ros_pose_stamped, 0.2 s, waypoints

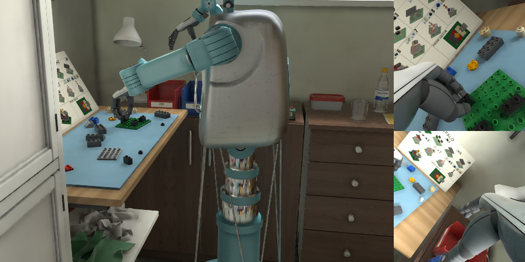R 300 -468 284, 0 0 -100, 100 0 0, 96, tips 15 -12 123, 21 106 124, 4 106 125. L 483 -143 49, 0 0 -100, -98 22 0, 10, tips 15 -34 124, 21 -59 125, 4 -59 125. Base. Camera -113 1632 557, 16 -94 -29, -99 -17 0
right_pose: {position: {x: 0.3002, y: -0.4675, z: 0.2842}, orientation: {x: 0.707, y: 0.707, z: 0.000, w: 0.000}}
right_gripper: {position: 0.0960}
right_thumb: {thumb_x: 0.0150, thumb_y: -0.0120, thumb_z: 0.1231}
right_index: {index_x: 0.0212, index_y: 0.1056, index_z: 0.1243}
right_middle: {middle_x: 0.0040, middle_y: 0.1063, middle_z: 0.1253}
left_pose: {position: {x: 0.4828, y: -0.1429, z: 0.0485}, orientation: {x: 0.626, y: -0.780, z: -0.002, w: 0.001}}
left_gripper: {position: 0.0104}
left_thumb: {thumb_x: 0.0152, thumb_y: -0.0338, thumb_z: 0.1237}
left_index: {index_x: 0.0209, index_y: -0.0591, index_z: 0.1251}
left_middle: {middle_x: 0.0041, middle_y: -0.0593, middle_z: 0.1251}
base: {forward: 0.0000, left: 0.0000, turn_left: 0.000}

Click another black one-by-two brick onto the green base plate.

right_pose: {position: {x: 0.3001, y: -0.4677, z: 0.2842}, orientation: {x: 0.707, y: 0.707, z: 0.000, w: 0.000}}
left_pose: {position: {x: 0.4827, y: -0.1433, z: 0.0470}, orientation: {x: 0.625, y: -0.781, z: 0.000, w: 0.002}}
left_gripper: {position: 0.0000}
left_thumb: {thumb_x: 0.0170, thumb_y: -0.0495, thumb_z: 0.1183}
left_index: {index_x: 0.0203, index_y: -0.0482, index_z: 0.1212}
left_middle: {middle_x: 0.0041, middle_y: -0.0542, middle_z: 0.1229}
